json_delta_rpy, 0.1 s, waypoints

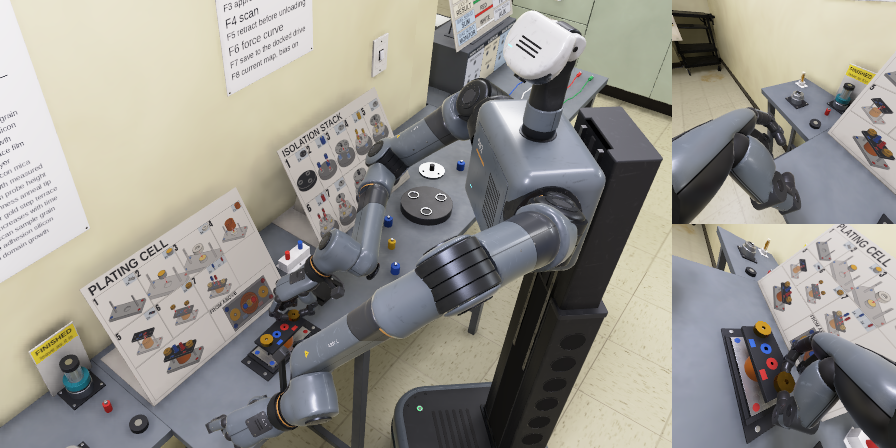R 528 20 58, -1 1 -100, 100 -4 -1, 10, tips 16 27 108, 25 63 109, 6 45 64, -14 42 57. L 637 309 129, 24 -60 -77, -86 -49 12, 23, tips 17 -19 108, 26 -73 109, 6 -44 75, -13 -41 67. Base. Camera 505 948 1167, -6 -74 -67, -100 8 0

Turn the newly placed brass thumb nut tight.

{"right": {"position": {"x": -2.6, "y": -1.2, "z": -0.2}, "rotation": {"roll": -0.8, "pitch": -0.5, "yaw": -33.4}, "grip": 0.00, "thumb": {"thumb_x": 3.0, "thumb_y": 9.2, "thumb_z": -3.8}, "index": {"index_x": -1.0, "index_y": -11.2, "index_z": -5.8}, "middle": {"middle_x": 0.0, "middle_y": 0.0, "middle_z": 0.6}, "ring": {"ring_x": 0.2, "ring_y": -0.8, "ring_z": 0.4}}, "left": {"position": {"x": 0.3, "y": -0.8, "z": 0.4}, "rotation": {"roll": 0.2, "pitch": 0.3, "yaw": -0.4}, "grip": 0.25, "thumb": {"thumb_x": 0.1, "thumb_y": 0.0, "thumb_z": 0.0}, "index": {"index_x": 0.2, "index_y": 0.0, "index_z": 0.0}, "middle": {"middle_x": 0.0, "middle_y": -0.6, "middle_z": -0.3}, "ring": {"ring_x": 0.0, "ring_y": 0.0, "ring_z": 0.1}}}
